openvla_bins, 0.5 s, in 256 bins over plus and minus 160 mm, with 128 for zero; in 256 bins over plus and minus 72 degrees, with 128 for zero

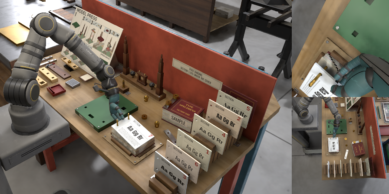R -100 95 1230, 54 61 -58, -15 75 65, 8, tips 11 29 104, 17 49 106, 1 49 103. Base. Camera 1765, 3 -80 -60

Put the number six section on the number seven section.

123 93 111 141 137 117 28 128 128 128 128 129 127 130 124 127 128 128 128
